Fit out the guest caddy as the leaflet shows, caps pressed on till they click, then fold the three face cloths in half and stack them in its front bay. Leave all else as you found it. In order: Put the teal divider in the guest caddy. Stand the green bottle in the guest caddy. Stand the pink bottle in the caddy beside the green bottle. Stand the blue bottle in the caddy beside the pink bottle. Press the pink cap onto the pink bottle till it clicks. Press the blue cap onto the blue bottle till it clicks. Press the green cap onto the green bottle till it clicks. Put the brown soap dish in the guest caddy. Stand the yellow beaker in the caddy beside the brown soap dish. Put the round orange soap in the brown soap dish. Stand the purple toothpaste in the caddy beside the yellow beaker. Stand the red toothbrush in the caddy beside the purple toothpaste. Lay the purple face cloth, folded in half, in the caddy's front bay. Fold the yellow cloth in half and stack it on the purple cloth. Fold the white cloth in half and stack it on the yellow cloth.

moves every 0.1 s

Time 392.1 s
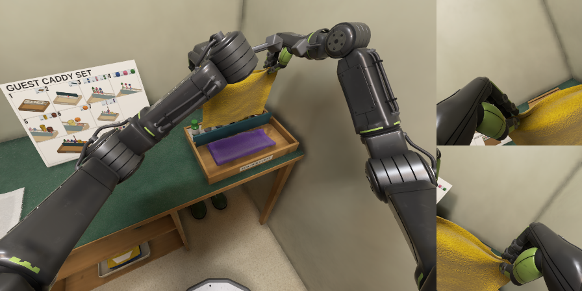C548 R540573395469589533460456580002t515530624i521548625m504546625r488547621l472549609e588581301 L498569376493589546540544420002t516471624i523455624m504453626r487453622l472451609e449576310 E500548

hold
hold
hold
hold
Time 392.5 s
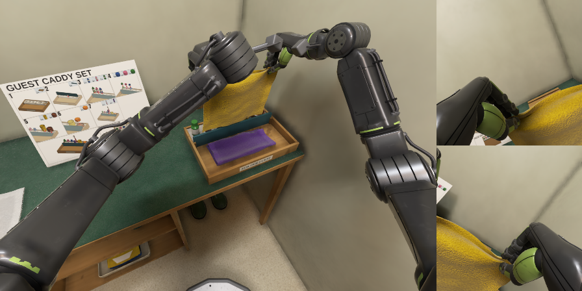C548 R540573395469589533460456580002t515530624i521548625m504546625r488547621l472549609e588581301 L498569376493589546540544420002t516471624i523455624m504453626r487453622l472451609e449576310 E500548

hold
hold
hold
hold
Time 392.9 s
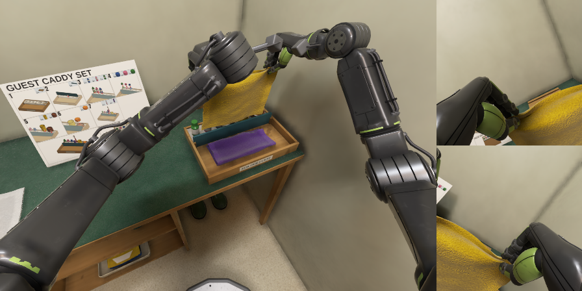C548 R540573395469589533460456580002t515530624i521548625m504546625r488547621l472549609e588581301 L498569376493589546540544420002t516471624i523455624m504453626r487453622l472451609e449576310 E500548

R499501500 L499502499
R499504501499500499500 L499505501499500500500
R499509503498500499500 L499511503498500499500
R499512504498500499500 L499515504497500498500
